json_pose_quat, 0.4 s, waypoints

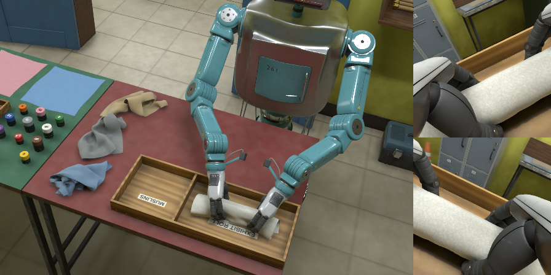R 702 -63 786, 11 37 -92, 99 -5 10, 39, tips 15 20 124, 21 73 125, 4 74 125. L 708 36 787, 7 -38 -92, -99 6 -10, 41, tips 14 -18 124, 21 -73 125, 4 -74 125. Base. Camera 1609 76 2025, -69 -17 -70, -29 95 6
{"right": {"position": [0.702, -0.063, 0.786], "rotation": [0.094, -0.706, -0.681, -0.172], "gripper": 0.039, "thumb": [0.015, 0.020, 0.124], "index": [0.021, 0.073, 0.125], "middle": [0.004, 0.074, 0.125]}, "left": {"position": [0.708, 0.036, 0.787], "rotation": [0.104, 0.665, -0.721, 0.166], "gripper": 0.041, "thumb": [0.014, -0.018, 0.124], "index": [0.021, -0.073, 0.125], "middle": [0.004, -0.074, 0.125]}, "base": [0.000, 0.000, 0.000]}

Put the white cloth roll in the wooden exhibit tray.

{"right": {"position": [0.699, -0.062, 0.786], "rotation": [0.100, -0.706, -0.680, -0.169], "gripper": 0.050, "thumb": [0.015, 0.012, 0.124], "index": [0.021, 0.077, 0.125], "middle": [0.004, 0.078, 0.125]}, "left": {"position": [0.704, 0.036, 0.788], "rotation": [0.111, 0.666, -0.720, 0.161], "gripper": 0.049, "thumb": [0.016, -0.014, 0.124], "index": [0.021, -0.077, 0.125], "middle": [0.004, -0.077, 0.125]}}
